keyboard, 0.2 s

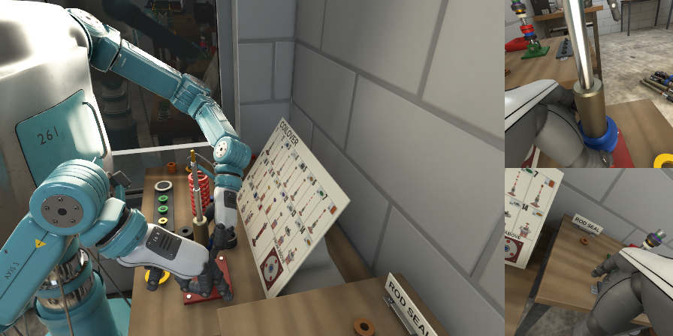R -95 409 328, 2 99 14, 99 0 -16, 72, tips 15 -12 123, 16 105 124, 6 44 74. L -107 523 535, -48 85 -23, -44 0 90, 35, tips 15 -12 124, 15 -81 125, 6 -43 71. Base. Camera 1329, 0 51 86, 100 0 0

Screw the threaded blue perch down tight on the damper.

R> x1 L> f1 s1 e10 x15 thumb 0 -3 -1 index 0 2 -1 middle 0 0 -3
